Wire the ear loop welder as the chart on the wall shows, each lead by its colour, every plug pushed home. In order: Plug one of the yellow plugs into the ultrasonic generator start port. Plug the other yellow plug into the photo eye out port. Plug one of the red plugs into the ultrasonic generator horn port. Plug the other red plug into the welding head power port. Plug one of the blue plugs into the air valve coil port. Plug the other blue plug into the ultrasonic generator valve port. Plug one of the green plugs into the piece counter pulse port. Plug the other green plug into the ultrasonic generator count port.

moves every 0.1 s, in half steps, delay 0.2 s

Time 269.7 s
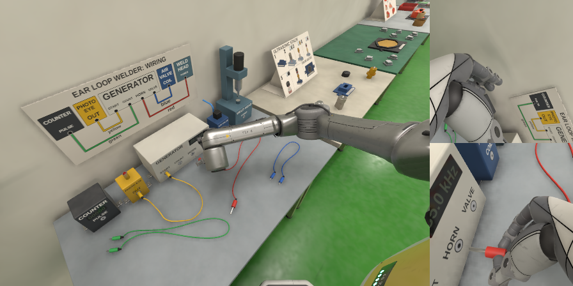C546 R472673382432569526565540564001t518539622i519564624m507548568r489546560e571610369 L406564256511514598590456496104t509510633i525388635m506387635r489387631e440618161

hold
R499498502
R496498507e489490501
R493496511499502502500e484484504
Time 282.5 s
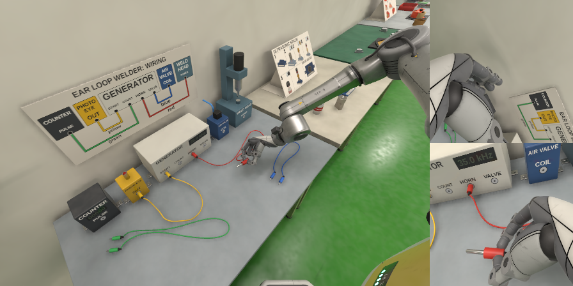C546 R520662374446568449454526584001t518539622i521564624m507548568r489547560e622565379 L407564256511514598590456496104t509510633i525388635m506387635r489387631e440618161

R529480563491534496500t502515494
R531490564493534496500t502515494
R532498568497536497500t502515494
R532508568496536499500t502515494
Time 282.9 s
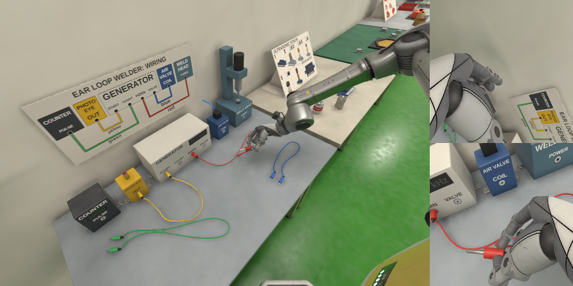C546 R527657390436567462481535592001t518539622i521564624m507548568r489547560e630561376 L406564256511514598590456496104t509510633i525388635m506387635r489387631e440619161

R533512571498538499500t502515494
R533514571498538499500t502515494
R531512570498538499500t502515494
R530512570499536498500t502515494
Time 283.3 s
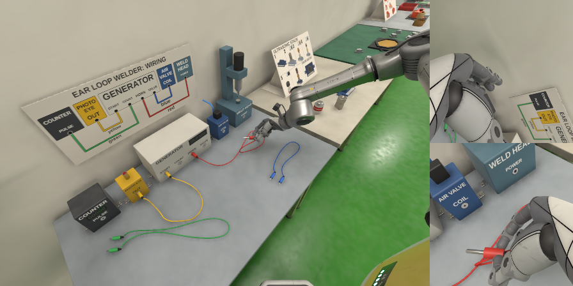C546 R532660404429567476505538593001t518539622i521564624m507548568r489547560e633564374 L406564256511514598590456496104t509510633i525388635m506387635r489387631e440619161

R531514570499536498500t502515494
R530514570498538499500t502515494e484518506
R530514568498538499500t502515494e482516508
R526512567499536498500t502515494
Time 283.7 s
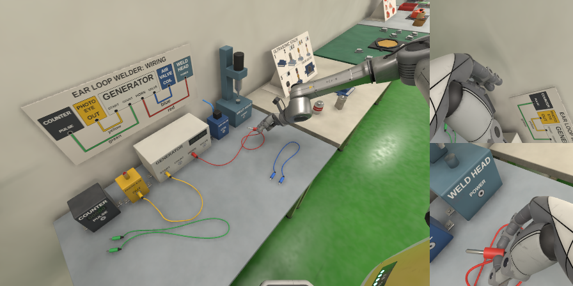C546 R539663421426567495530540587001t518539622i521564624m507548568r489547560e633568374 L406564256511514598590456496104t509510633i525388635m506387635r489387631e440619161

R520516565499536498500t502515494
R507520560499532498500t502515494
R491524549501528498500t502515494
R479522540501522498500t502515494
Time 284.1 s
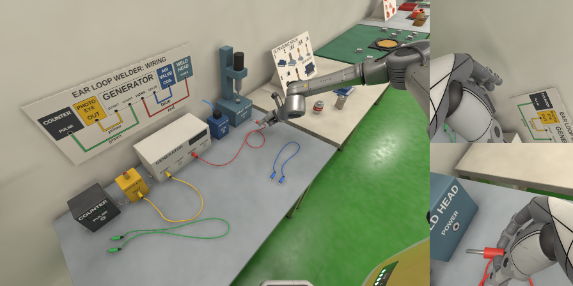C546 R544667439428568515554541573001t518539622i521564624m507548568r489547560e627574377 L407564256511514598590456496104t509510633i525388635m506387635r489387631e441618161

R475522531501518498500t502515494
R478516519501512498500t502515494
R485510509501508498500t502515494
R493502502t502515494
